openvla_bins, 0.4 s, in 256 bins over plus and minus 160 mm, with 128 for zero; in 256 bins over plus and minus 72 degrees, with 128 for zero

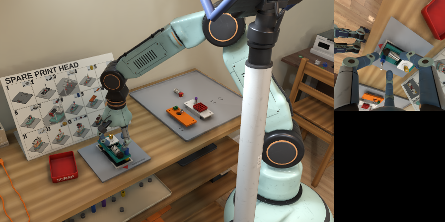R -164 103 1090, -5 82 57, -62 -48 62, 53, tips 0 -35 146, 30 17 147, -30 17 147. Base. Camera 826, 6 -82 -57

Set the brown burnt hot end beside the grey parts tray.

126 151 145 129 128 128 96 128 128 128 128 128 128 128 128 128 128 128 128
